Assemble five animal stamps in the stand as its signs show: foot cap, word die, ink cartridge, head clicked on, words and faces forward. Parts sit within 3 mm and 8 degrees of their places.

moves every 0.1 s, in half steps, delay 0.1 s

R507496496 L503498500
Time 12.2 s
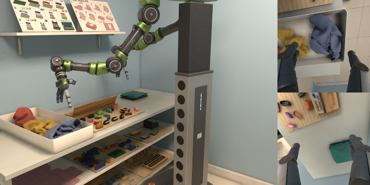C513 R464592796500600500437500578126t500425646i512574647m488574647e526510771 L387600613500600500563500422126t500575645i512426647m488426647e461548647

B500501503
B498503513
B497505526
R506496495 B495508538
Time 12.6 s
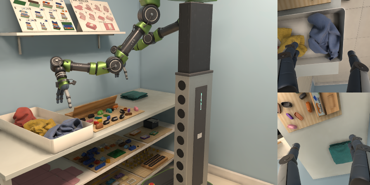C513 R459593792500600500435501576126t500425646i512574647m488574647e522510768 L390599606500600500565500424126t500575645i512426647m488426647e461548642

B494511549
R506496495 B492513559
L503498497 B491515567
B490516573
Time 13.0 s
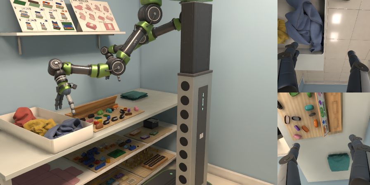C513 R440593765500600500423500564126t500425646i512574647m488574647e505509753 L402600570500600500577500436126t500575645i512426647m488426647e467548618

B490516577
B490516578
B490516577
B490516574
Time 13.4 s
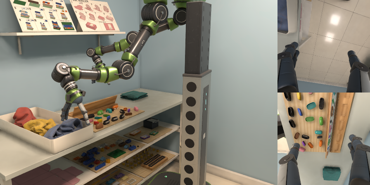C513 R421592725500600500410500544126t500425646i512574647m488574647e488508728 L430600527500600500590500456126t500575645i512426647m488426647e482548589

B491515569
B492513562
B493511552
B495509541
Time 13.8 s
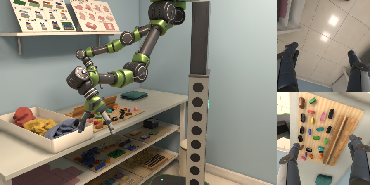C513 R414592690500600500404500527126t500425646i512574647m488574647e479508706 L458600496500600501596500473126t500575645i512426647m488426647e498548567

B496506529
B498503517
B500502508
B503503512
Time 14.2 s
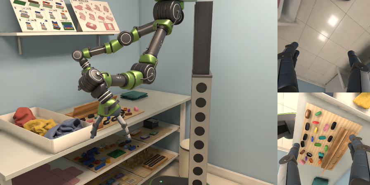C513 R413592679500600500402500521126t500425646i512574647m488574647e476508698 L469600488500600500598500479126t500575645i512426647m488426647e504548561

B506505525
B509508540
B512511552
B514514561
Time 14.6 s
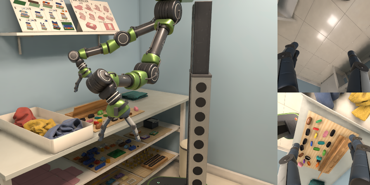C513 R407592660500600500401500511126t500425646i512574647m488574647e468508685 L483599477500600500599500489126t500575645i512426647m488426647e511547552

B516516569
B516517573
B516516575
B516516573
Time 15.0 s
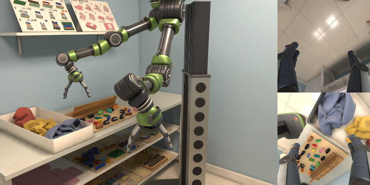C513 R402593619500600500401500489126t500425646i512574647m488574647e457508657 L515600456500600500599500511126t500575645i512426647m488426647e526548536

B515515569
B514513562
B511511552
B509509540
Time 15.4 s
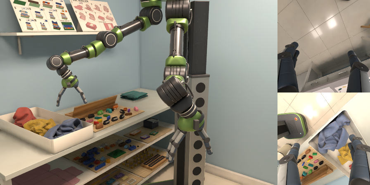C513 R405592584500600501404500471126t500425646i512574647m488574647e451508632 L546600445500600501596500529126t500575645i512426647m488426647e542548526

B506506526
B503502512
hold
hold
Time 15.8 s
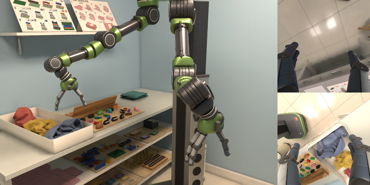C513 R407593575500600501406500467126t500425646i512574647m488574647e451508625 L555600443500600501594500534126t500575645i512426647m488426647e547548524

hold
hold
hold
hold
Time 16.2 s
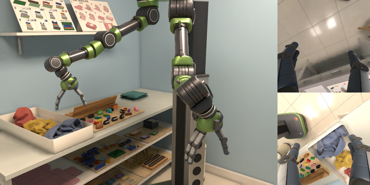C513 R407592576500600500406500467126t500425646i512574647m488574647e451508625 L555600443500600500594500533126t500575645i512426647m488426647e547548523

hold
hold
hold
hold
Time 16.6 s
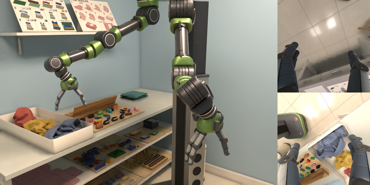C513 R407592575500600500406500467126t500425646i512574647m488574647e451508625 L555600443500600500594500534126t500575645i512426647m488426647e547548523

hold
hold
R505492506e499492498 L501494502
R505480506e499480498 L501482504e497482497
R504462507e499464498 L501462504e497464497
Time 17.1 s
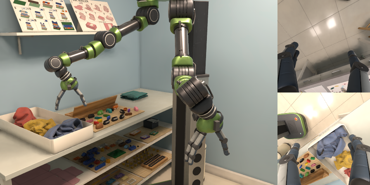C513 R407592575500600500406500467126t500425646i512574647m488574647e451507625 L555599443500600500594500533126t500575645i512426647m488426647e547547523

R505448506e500456500 L501448504e499450496
R506442508e500446500 L503444503e499442496
R506452508e499450498 L503452503e499448496
R505468506e499462498 Le499466496
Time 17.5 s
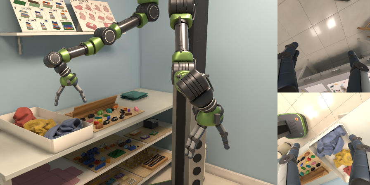C513 R407585575500600500406500467126t500425646i512574647m488574647e451500625 L555592443500600500594500533126t500575645i512426647m488426647e547539524

R505484506e499480498
L500494503
hold
hold
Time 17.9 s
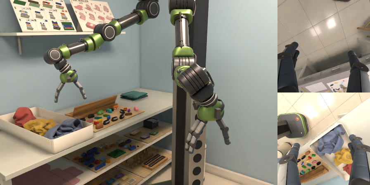C513 R407582575500600500406500467126t500425646i512574647m488574647e451498625 L555590443500600500594500534126t500575645i512426647m488426647e547538523

hold
hold
R499506517498490501500t500508500i500492500m500492500
R492520528497476503500t500512500i500488500m500488500
R482540547494456505500t500511500i500489500m500489500e501530517
